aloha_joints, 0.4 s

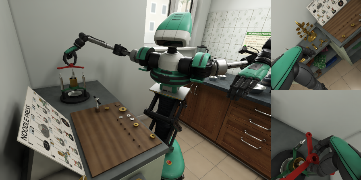R joints 73 101 -46 88 79 -74 24, 426 -644 293, 1 -1 -100, 82 -57 2, 26, tips 15 26 124, 24 67 125, 6 67 125, -10 43 56, -22 41 51. L joints 79 123 -47 121 128 -72 -25, 322 411 321, 1 0 -100, -87 50 -1, 96, tips 15 12 123, 21 -106 124, 4 -106 125, -13 -107 122, -28 -104 102. Torso joints 230. Base. Camera 1003 339 539, -77 -51 -39, -57 82 5
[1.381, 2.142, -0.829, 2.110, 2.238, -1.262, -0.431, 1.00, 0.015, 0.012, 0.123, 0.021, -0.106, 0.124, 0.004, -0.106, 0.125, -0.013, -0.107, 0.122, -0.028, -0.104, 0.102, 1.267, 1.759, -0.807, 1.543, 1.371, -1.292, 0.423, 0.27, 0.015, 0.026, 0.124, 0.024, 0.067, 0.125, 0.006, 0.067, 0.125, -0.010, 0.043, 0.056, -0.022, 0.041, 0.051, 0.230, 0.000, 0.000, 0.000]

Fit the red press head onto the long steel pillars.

[1.383, 2.144, -0.831, 2.109, 2.240, -1.262, -0.434, 1.00, 0.015, 0.012, 0.123, 0.021, -0.106, 0.124, 0.004, -0.106, 0.125, -0.013, -0.107, 0.122, -0.028, -0.104, 0.102, 1.241, 1.781, -0.857, 1.569, 1.373, -1.239, 0.475, 0.11, 0.016, 0.044, 0.119, 0.023, 0.057, 0.123, 0.006, 0.058, 0.122, -0.010, 0.043, 0.056, -0.021, 0.041, 0.052, 0.230, 0.000, 0.000, 0.000]
